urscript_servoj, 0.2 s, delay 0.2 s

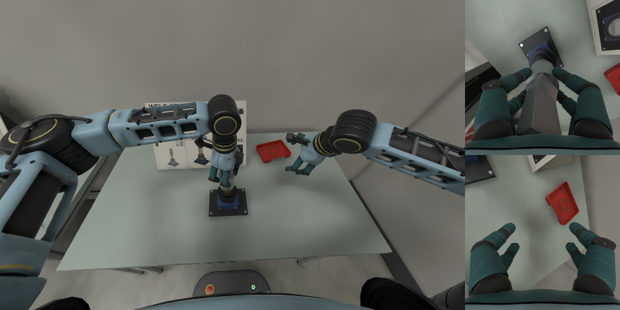R joints 74 75 -72 132 68 -75 77, 461 -238 206, 46 9 -88, 85 -34 41, 80, tips 18 -48 131, 19 48 131, -19 48 131, -19 -48 131. L joints 91 19 -88 103 92 -92 -125, 402 1 197, -1 0 -100, 88 -48 0, 28, tips 20 21 130, 19 -23 130, -19 -23 130, -19 23 130. Torso joints 690. Base. Camera 132 -5 607, 66 -3 -75, -5 -100 0
servoj([1.2914, 1.3084, -1.2619, 2.3098, 1.1844, -1.3099, 1.3518]) # right
rq_move(71) # right
set_thumb([0.018, -0.048, 0.131]) # right
set_index([0.019, 0.048, 0.131]) # right
set_middle([-0.019, 0.048, 0.131]) # right
set_ring([-0.019, -0.048, 0.131]) # right
servoj([1.5947, 0.3378, -1.5334, 1.7934, 1.6062, -1.6088, -2.1855]) # left
rq_move(190) # left
set_thumb([0.020, 0.021, 0.130]) # left
set_index([0.019, -0.023, 0.130]) # left
set_middle([-0.019, -0.023, 0.130]) # left
set_ring([-0.019, 0.023, 0.130]) # left
set_torso([0.690])
set_base([0.000, 0.000, 0.0000])

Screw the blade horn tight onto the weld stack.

servoj([1.2907, 1.3051, -1.2630, 2.3059, 1.1835, -1.3099, 1.3510]) # right
set_thumb([0.018, -0.048, 0.132]) # right
set_middle([-0.019, 0.049, 0.131]) # right
servoj([1.5876, 0.3383, -1.5267, 1.7963, 1.5926, -1.6158, -2.5998]) # left
rq_move(226) # left
set_thumb([0.019, -0.003, 0.119]) # left
set_index([0.020, 0.015, 0.109]) # left
set_middle([-0.018, 0.014, 0.110]) # left
set_ring([-0.018, -0.014, 0.110]) # left
set_base([0.000, 0.000, 0.0001])
